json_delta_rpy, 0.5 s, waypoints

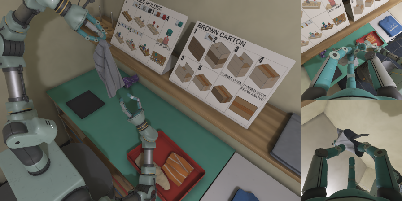R 472 109 346, -8 73 68, -90 25 -37, 37, tips 0 -27 147, 22 13 147, -23 13 147. L 442 195 656, 59 -40 -70, -20 -91 36, 0, tips 0 5 147, 6 -3 148, -7 -8 148. Base. Camera 47 -437 1043, 53 46 -71, 70 -71 6

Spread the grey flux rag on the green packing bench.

{"right": {"position": {"x": 4.5, "y": 12.7, "z": 5.2}, "rotation": {"roll": 0.9, "pitch": 0.1, "yaw": -2.0}, "thumb": {"thumb_x": 0.0, "thumb_y": 0.0, "thumb_z": 0.2}, "index": {"index_x": 0.3, "index_y": 0.3, "index_z": 0.1}, "middle": {"middle_x": -0.3, "middle_y": 0.7, "middle_z": 0.4}}, "left": {"position": {"x": 0.0, "y": 0.1, "z": 0.1}, "grip": 0.30, "thumb": {"thumb_x": 0.0, "thumb_y": -27.9, "thumb_z": -20.1}, "index": {"index_x": -33.8, "index_y": 19.0, "index_z": -31.8}, "middle": {"middle_x": 34.4, "middle_y": 24.2, "middle_z": -32.0}}}
